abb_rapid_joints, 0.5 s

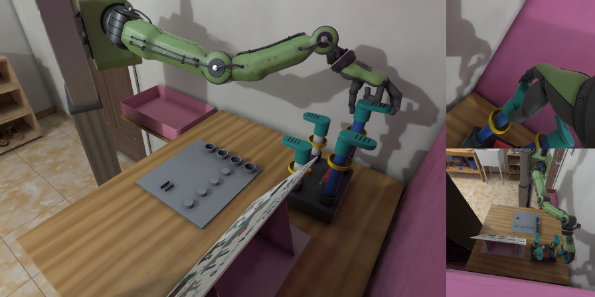R joints 63 51 45 -64 22, 566 -743 289, 12 -30 -95, 47 -82 32, 80, tips 16 -1 124, 24 93 126, 6 94 126, -10 43 56. Torso joints 674. Base. Camera -92 -1138 662, 37 70 -61, 89 -47 0
MoveAbsJ [63.2,50.9,44.5,-64.0,22.1], vmax, fine, tool0;
g_MoveTo 79.7;
Set_thumb [15.7,-1.1,124.3];
Set_index [23.7,92.9,125.8];
Set_middle [6.1,94.3,125.6];
Set_ring [-9.9,42.9,55.8];
Set_torso [674.0];
Set_base [0.0,0.0,0.0];

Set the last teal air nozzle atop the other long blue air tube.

MoveAbsJ [62.0,50.9,44.8,-63.5,23.1], vmax, fine, tool0;
g_MoveTo 65.6;
Set_thumb [15.6,11.9,125.3];
Set_index [22.7,89.1,126.8];
Set_middle [7.1,88.4,125.6];
Set_ring [-9.9,42.5,56.1];
